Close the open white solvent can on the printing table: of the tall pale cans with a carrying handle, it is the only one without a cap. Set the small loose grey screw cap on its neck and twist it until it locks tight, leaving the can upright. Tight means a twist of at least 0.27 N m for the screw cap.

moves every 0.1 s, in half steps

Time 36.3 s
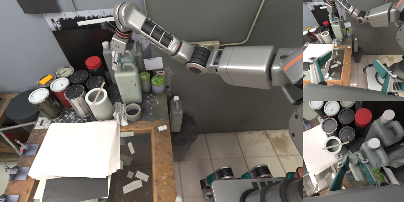C552 R445639414464593509524500597033e538624395 L522605262495557582598520492144e543629153

R501508497500600500500
R501504497500588500500
R499502498498566501500
R499502498498540501500
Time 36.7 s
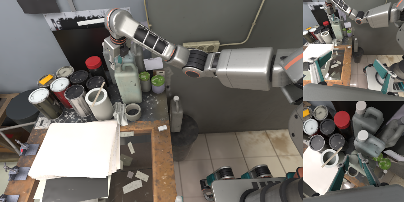C552 R445639413473593527570500572033e534623388 L522605262495557582598520492144e543629153

hold
hold
hold
hold
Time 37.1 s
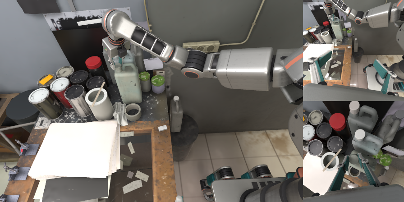C552 R445639413476593530578500563033e533622386 L522605262495557582598520492144e543629153

R498502497500500500512
hold
hold
hold
R501500502500496500500
